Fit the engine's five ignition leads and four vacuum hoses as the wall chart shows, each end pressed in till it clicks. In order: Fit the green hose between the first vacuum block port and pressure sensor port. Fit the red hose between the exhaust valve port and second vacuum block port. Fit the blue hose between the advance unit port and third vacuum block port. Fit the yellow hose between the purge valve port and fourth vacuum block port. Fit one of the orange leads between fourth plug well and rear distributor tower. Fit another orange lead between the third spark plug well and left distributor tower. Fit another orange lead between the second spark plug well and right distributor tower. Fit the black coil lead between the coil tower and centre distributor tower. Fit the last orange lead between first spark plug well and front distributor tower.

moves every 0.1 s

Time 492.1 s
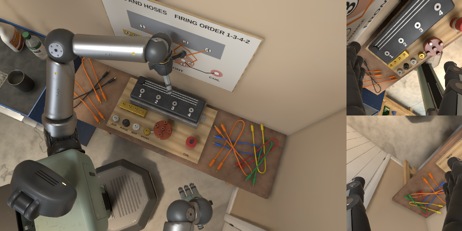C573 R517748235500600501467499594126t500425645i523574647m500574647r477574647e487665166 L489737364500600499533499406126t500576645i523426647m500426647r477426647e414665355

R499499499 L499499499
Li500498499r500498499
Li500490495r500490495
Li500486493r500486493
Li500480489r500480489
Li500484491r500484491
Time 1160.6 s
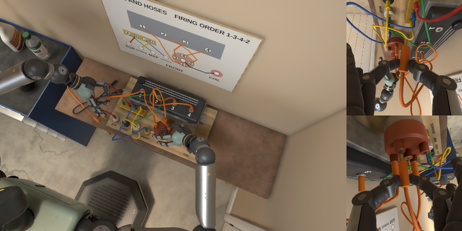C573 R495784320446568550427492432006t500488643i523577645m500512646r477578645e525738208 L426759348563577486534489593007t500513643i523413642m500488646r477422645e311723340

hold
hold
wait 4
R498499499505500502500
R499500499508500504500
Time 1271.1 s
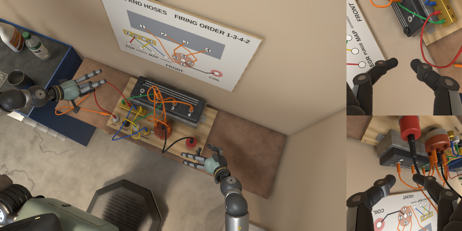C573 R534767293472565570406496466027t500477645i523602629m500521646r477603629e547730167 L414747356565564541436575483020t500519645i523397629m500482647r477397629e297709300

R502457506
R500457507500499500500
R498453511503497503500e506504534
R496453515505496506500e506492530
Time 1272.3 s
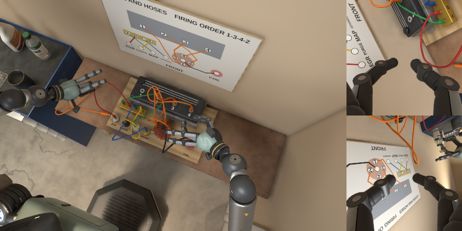C573 R513719311446541574416482448027t500477645i523602629m500521646r477603629e551734198 L414747356565564541436575483020t500519645i523397629m500482647r477397629e297709300

R456487503506495508500
R456490502506495507500
R460494500506495507500
R470496499506495507500
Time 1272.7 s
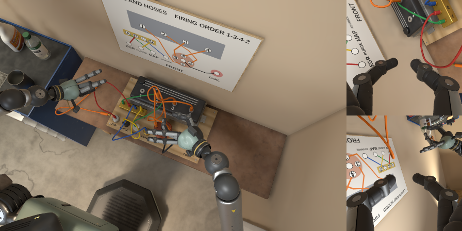C573 R496715312437529572422478441027t500477645i523602629m500521646r477603629e550739201 L413747356565564541436575483020t500519645i523397629m500482647r477397629e297709300

R485498498
hold
hold
hold
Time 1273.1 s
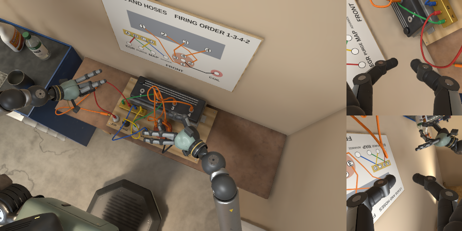C573 R493715311435526572424478439027t500477645i523602629m500521646r477603629e550742200 L414747356565564541436575483020t500519645i523397629m500482647r477397629e297709300

B500501499
B498509496
B496521491
B494534486
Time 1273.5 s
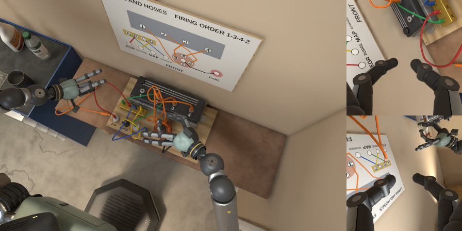C573 R491715311436525573423477441027t500477645i523602629m500521646r477603629e546742199 L412747356565564540435575485020t500519645i523397629m500482647r477397629e294709302

B493546481
B492555477
B491560475
B491562474
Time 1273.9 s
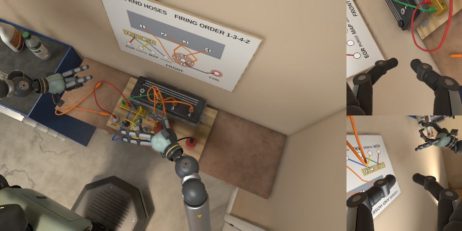C573 R473715311442526577419478446027t500477645i523602629m500521646r477603629e524742196 L398747362568564535435575489020t500519645i523397629m500482647r477397629e279709315

B491561474
B491557476
B492550479
B494541482
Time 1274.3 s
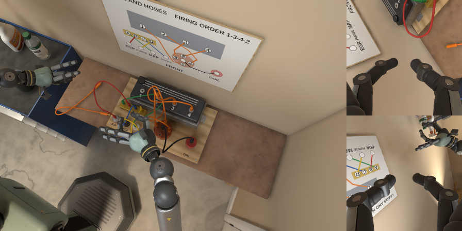C573 R457715312447526581415478452027t500477645i523602629m500521646r477603629e499742193 L386747368571564530435575494020t500519645i523397629m500482647r477397629e264709330

B496529487
B497516493
hold
hold
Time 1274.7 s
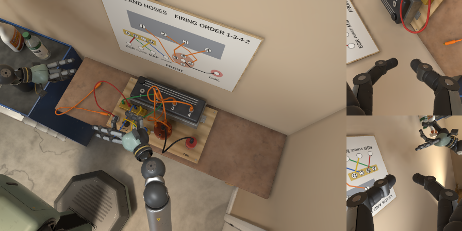C573 R454715313449526582414478454027t500477645i523602629m500521646r477603629e490742193 L383747370571564529434575495020t500519645i523397629m500482647r477397629e259708336

hold
hold
hold
hold
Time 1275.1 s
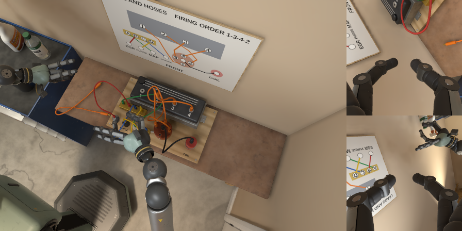C573 R454715312449526582414478453027t500477645i523602629m500521646r477603629e491742193 L384747370571564529434575495020t500519645i523397629m500482647r477397629e259709335

hold
hold
hold
L498506507501503503500t500503500m500497500
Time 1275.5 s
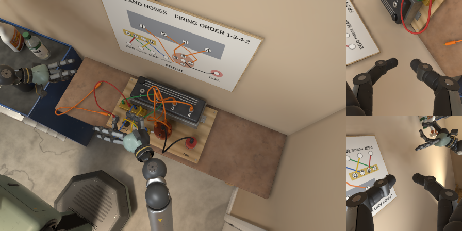C573 R455715312449526582414478453027t500477645i523602629m500521646r477603629e491742193 L384747370571564529434575495020t500519645i523397629m500482647r477397629e259709335

L496513515502507507500
L495519520502510510500
L495521522503511511500
L496523523503511512500
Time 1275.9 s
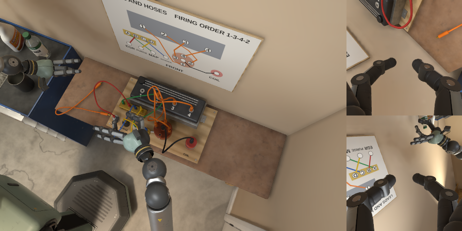C573 R454715312449526582414478454027t500477645i523602629m500521646r477603629e491742193 L382756379564573521424564508025t500522645i523397629m500479647r477397629e263708338

L496524523503511512500
L496526524503511512500
L496527524503512512500e529491510
L498527522503512512500
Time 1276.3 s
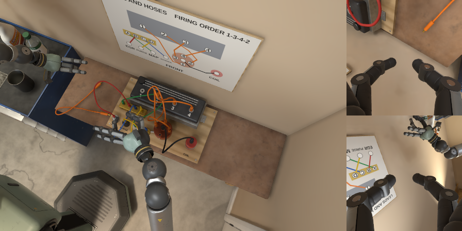C573 R454715312449526582414478454027t500477645i523602629m500521646r477603629e491742193 L380768389553584513417549525025t500522645i523397629m500479647r477397629e274705342

L500527518504511512500
L503529511504511512500
L506529506504511512500
L509530503503512512500
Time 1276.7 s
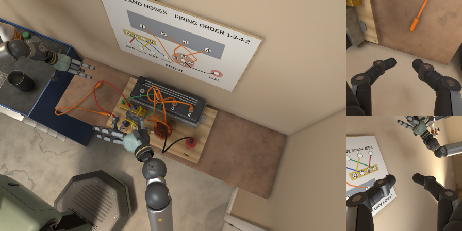C573 R454715312449526582414478454027t500477645i523602629m500521646r477603629e491742193 L382781394540591510415533542025t500522645i523397629m500479647r477397629e288704346

L510531502503512512500
L511532502503511512500
L512531501504511512500
L513531498504511512500e548505501
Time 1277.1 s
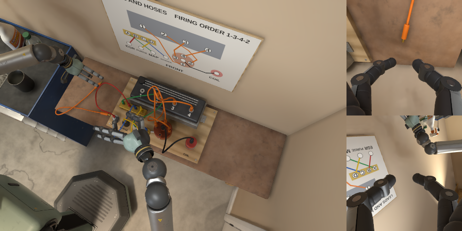C573 R455715312449526582414478454027t500477645i523602629m500521646r477603629e491742193 L387796395524597508420515558025t500522645i523397629m500479647r477397629e306705349

L514529495503511512500e547506498
L512523493503510510500e540510498
L509518493502507507500i500501501e529514499
L504509496501504504500
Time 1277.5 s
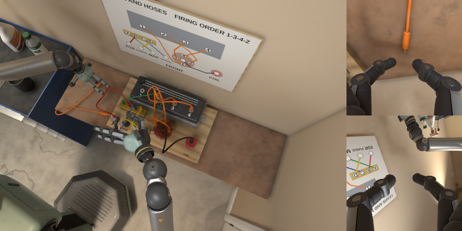C573 R455715312449526582414478454027t500477645i523602629m500521646r477603629e491742193 L392806393512599508427503568025t500522645i523398629m500479647r477397629e321709348

L501503498
L499499499
Li500499499
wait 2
L498499500
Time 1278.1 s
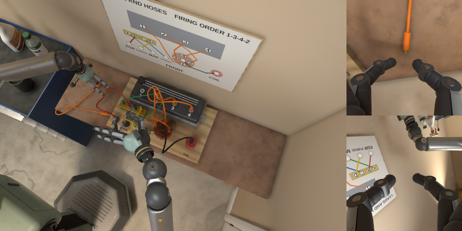C573 R455715312449526582414478453027t500477645i523602629m500521646r477603629e491742193 L392806393512599509427503568025t500522645i523398629m500479647r477397629e323709348

Li500499499
hold
Li500499499
hold
Li500499499
L499506500
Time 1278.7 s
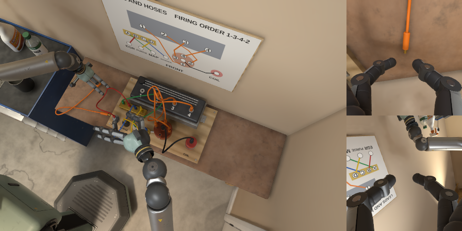C573 R455715312449526582414478453027t500477645i523602629m500521646r477603629e491742193 L392806393512599509427503568025t500522645i523397629m500479647r477397629e323709348

L501517502
L502524503
L502524502
L500522501500499500500i500500501
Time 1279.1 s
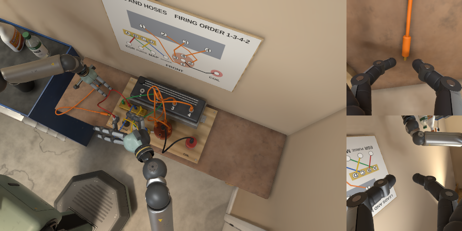C573 R455715312449526582414478454027t500477645i523602629m500521646r477603629e491742193 L393816394512599508427503568025t500522645i523397628m500479647r477397629e326715349

L499518499
L499513499500500500500
L499511499
L499509500
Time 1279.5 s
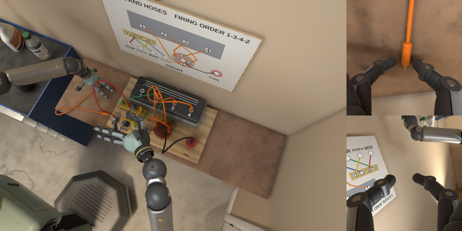C573 R455715312449526582414478453027t500477645i523602629m500521646r477603629e491742193 L393822394511599508427503568025t500522645i523398630m500479647r477397629e327719349

L498509500
L498506499
hold
hold
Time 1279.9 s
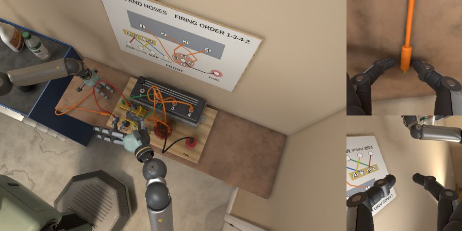C573 R455715312449526582414478453027t500477645i523602629m500521646r477603629e491742193 L393824394511599508427502568025t500522645i523399630m500479647r477397629e328721349

Lt500499500m500501500
L499501499t500496500m500504500
L499502499t500495500m500505500
Lt500495500m500505500
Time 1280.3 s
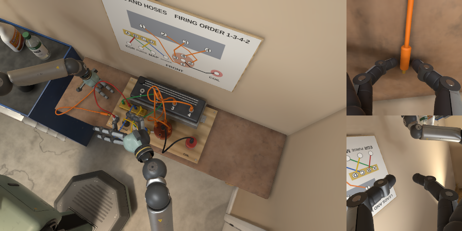C573 R455715312449526582414478453027t500477645i523602629m500521646r477603629e491742193 L393824394511599509426502568020t500521645i523399630m500483647r477397629e328721349

Lt500494500m500505500
Lt500494500m500505500
Lt500494500m500505500
Lt500494500m500505500
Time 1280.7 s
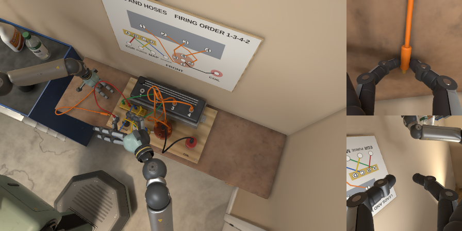C573 R455715312449526582414478453027t500477645i523602629m500521646r477603629e491742193 L393824394511599509426502568012t500517646i523399630m500487647r477397629e328721349

Lt500498499m500501499
Lt500494497i500500499m500508496r500502501
L500502499t500490496i500503502m500515493r500505504
L500501499t500486494i500506505m500520491r500506505
L499500498i500506505r500506505
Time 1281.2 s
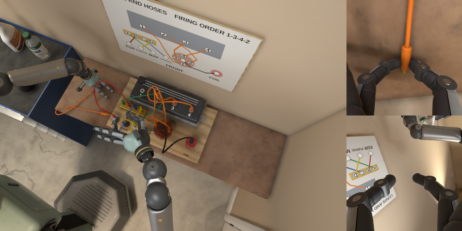C573 R455715312449526582414478453027t500477645i523602629m500521646r477603629e491742193 L393824394511599509427502568009t500516645i523404635m500489646r477401632e328721349

Li500505504m500517492r500506505
L499500499t500490496m500513494r500506505
Lt500495498i500501500m500506498r500507505
Li500498498r500503502
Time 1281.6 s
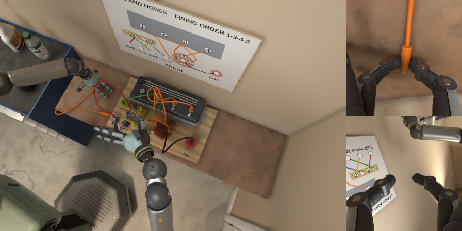C573 R455715312449526582414478453027t500477645i523602629m500521646r477603629e491742193 L393824394511599508427502568009t500515645i523409639m500489646r477408638e328721349

Li500496497r500498499
Li500494495r500498498
L499499499
L499497499i500495496r500499499
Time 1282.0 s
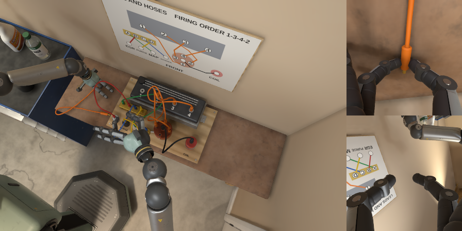C573 R455715312449526582414478453027t500477645i523602629m500521646r477603629e491742193 L393824394511599508427503568009t500516645i523409638m500489646r477408638e328721349

L499494499t500494498i500495496m500508497r500500499
R498499500 L499491500r500501500
R493502509503499497500 L497489501
R487506522506498494500 L494487503
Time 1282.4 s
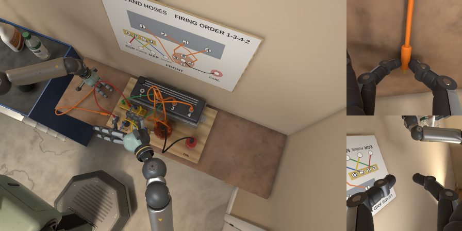C573 R454715314449525582414480453027t500477645i523602629m500521646r477603629e491742194 L393821394511599508427503568009t500516645i523408638m500489646r477409637e327719349

R482509534511497490500 L490479508
R479510542514496487500 L487469512
R477512546517495484500 L483456514499498498500e487475498
R475513548520495481500 L481447516498496495500
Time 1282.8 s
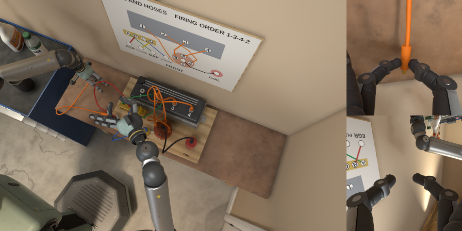C573 R446720331447519583416505446027t500477645i523602629m500521646r477603629e490748209 L388809399512599508426504567009t500515645i523408638m500489646r477409637e322712349

R475514548523496479500 L485440514496492489500i500497498r500501501
R476513548524497478500 L491440509494488484500i500498499r500502502
R476513548524498478500 L498439503491486481500i500500499r500503502
R476513548524499478500 L505439498489485479500i500501501r500505503
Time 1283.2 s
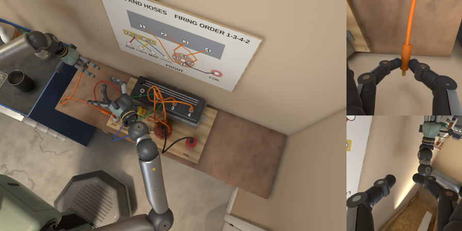C573 R436726353447507584429550451027t500477645i523602629m500521646r477602629e485755225 L385782404533594503419526553009t500515645i523407637m500489646r477411639e306704348

R476514548523500479500 L510440494487484479500i500502501m500509496
R476513548522501479500 L513440492485484478500t500494498i500504503m500510496e476499498
R475512548521501480500 L513439492483485478500t500494498i500501500
R473511547520501482500 L511440493483487479500t500495498i500497498m500505498
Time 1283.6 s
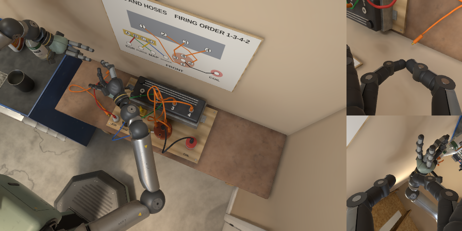C573 R425732374447496584450582472027t500477645i523602629m500521646r477602629e476758242 L390756401561579496424560525000t500511643i523412641m500496643r477414641e294703347

R472508543516502486500 L509442496484489481500t500502502i500485488m500496503r500483488
R473505537512502489500 L506447498485491484500t500499502m500499503
R474498524507502494500 L504454499488494488500
R474493512503501498500 L503463499492496492500t500496501m500502501
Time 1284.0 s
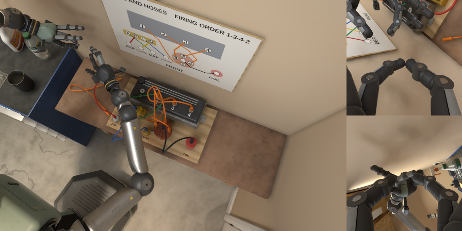C573 R413734391447490584465593489027t500477645i523602629m500521646r477602629e466758256 L393733401579561490439579499000t500511645i523401633m500494646r477399630e290704347

R483493503 L502476498496498496500t500495500
Lt500496498i500497497m500507497r500500501
Lt500490495i500501500m500516492r500505504
Lt500494497i500507505m500511495r500506505
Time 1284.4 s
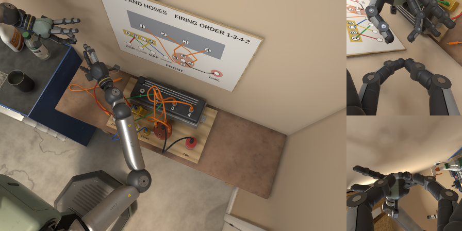C573 R408732392447489584465593490027t500477645i523602629m500521646r477602629e464758259 L394726401581558489442581495000t500508645i523401633m500495646r477398630e291703347

Lt500497499i500505504m500506498r500509507
Li500501501m500505498r500503502
R501498497 Lt500498499i500496497r500497498
R506496487 Lt500501499m500501499r500493494
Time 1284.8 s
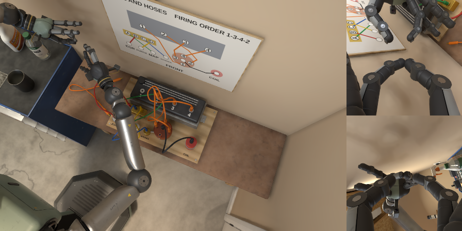C573 R408732392447489584465593490027t500477645i523602629m500521646r477602629e464758259 L394727401581558489442581495000t500509645i523407638m500495647r477409639e291703347

R513494474499500499500 Lt500508500i500496497m500492500r500494496
R521491461498500499500 L505509497504502502500t500513500i500496497m500485500r500491492
R525488453498500499500 L511522497509505504500t500513500i500491492m500484500r500491493
R526488449498500498500 L515534498514509507500m500489500r500494495
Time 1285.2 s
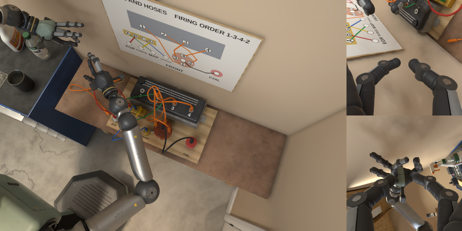C573 R416729378447492585466593487027t500477645i523602629m500521646r477602629e474758246 L396732401579561490439579502017t500518645i523403634m500484647r477401632e292704347

R527487448497499498500 L516541500519512510500r500496497
R528487446497499498500 L515546501523516513500t500502500i500497498m500499500
R527488447497500498500 L514548501524520514500
R518491464497500498500 L513549502525523516500i500496496
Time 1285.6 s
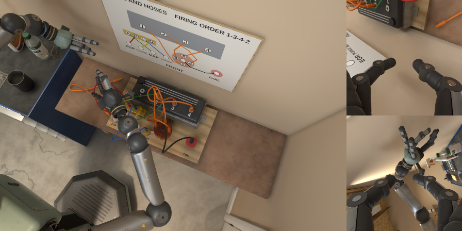C573 R428724355447498585469594483027t500477645i523602629m500521646r477602629e485754226 L402752402565576494432562540026t500523645i523401632m500479647r477398630e303703348

R507495485 L511550503525524517500
R500499498500499500500 L512550503522525518500
L514551503519525518500e555502492
L519552500517525517500
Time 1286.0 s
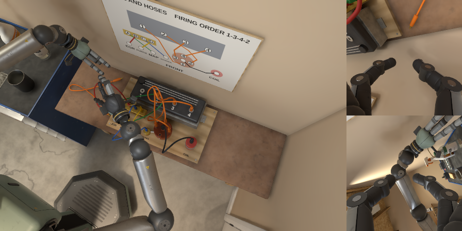C573 R429724352447499585470594482027t500477645i523602629m500521646r477602629e486753222 L407775404542591501444525579026t500523645i523398629m500479647r477398630e323702346

L522549497514523515500
L522547494510517512500e557534487
L520545493506511508500e546539489
L514541494503505504500i500499500e531534492
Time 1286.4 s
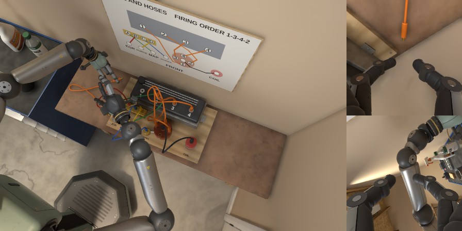C573 R430724352447499585469594482027t500477645i523602629m500521646r477602629e486753222 L417796402526596506466504594026t500523645i523398629m500479647r477398630e345714341

L508532495
L503519496
L499507497
hold
